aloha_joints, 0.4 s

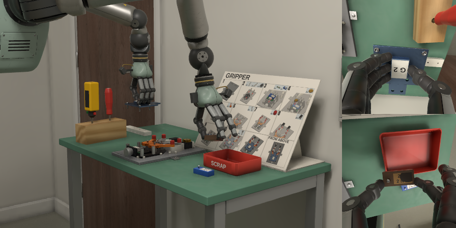R joints 104 33 -129 89 -67 5 -123, 572 -310 104, 1 -19 -98, -7 -98 19, 52, tips 0 -36 145, 23 78 145, 0 34 147, -23 77 145. L joints 104 14 -127 65 -64 26 49, 658 168 152, -1 0 -100, 5 100 0, 29, tips 0 25 145, 23 -21 147, 0 -22 146, -23 -22 146. Torso joints 779. Base. Camera -473 -1365 414, 63 76 -17, 77 -64 0
[1.807, 0.246, -2.222, 1.127, -1.118, 0.456, 0.862, 0.23, 0.000, 0.025, 0.145, 0.023, -0.021, 0.147, 0.000, -0.022, 0.146, -0.023, -0.022, 0.146, 1.815, 0.583, -2.259, 1.552, -1.168, 0.089, -2.139, 0.42, 0.000, -0.036, 0.145, 0.023, 0.078, 0.145, 0.000, 0.034, 0.147, -0.023, 0.077, 0.145, 0.779, 0.000, 0.000, 0.000]

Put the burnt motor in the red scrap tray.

[1.806, 0.246, -2.223, 1.126, -1.118, 0.456, 0.861, 0.11, 0.000, 0.008, 0.139, 0.023, -0.012, 0.143, 0.000, -0.013, 0.144, -0.023, -0.012, 0.144, 1.728, 0.745, -2.173, 1.537, -1.138, -0.163, -2.274, 0.30, 0.000, -0.022, 0.142, 0.023, 0.078, 0.145, 0.000, 0.013, 0.142, -0.023, 0.077, 0.145, 0.779, 0.000, 0.000, 0.000]
